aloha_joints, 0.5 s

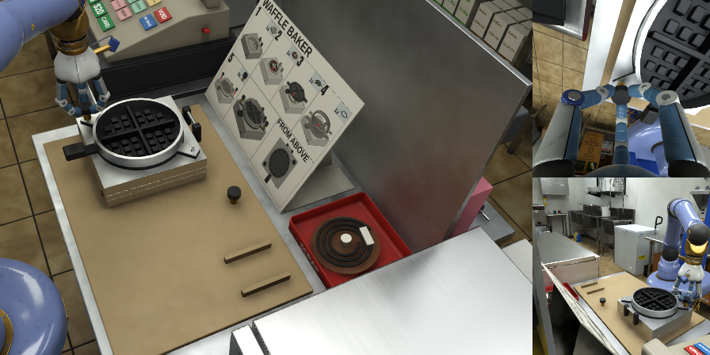R joints -36 26 16 83 -7 72 154, 393 368 126, -1 0 -100, -19 -98 0, 22, tips 0 -19 146, 16 10 145, -16 10 145. Torso joints 480. Base. Camera 256 -578 938, 37 56 -74, 88 -46 8
[-0.633, 0.461, 0.284, 1.451, -0.128, 1.251, 2.687, 0.16, 0.000, -0.019, 0.146, 0.016, 0.010, 0.145, -0.016, 0.010, 0.145, 0.480, 0.000, 0.000, 0.000]

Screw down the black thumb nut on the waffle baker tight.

[-0.664, 0.455, 0.244, 1.451, -0.114, 1.254, 2.869, 0.05, 0.000, -0.006, 0.140, 0.001, 0.001, 0.137, -0.002, -0.001, 0.137, 0.480, 0.000, 0.000, 0.000]
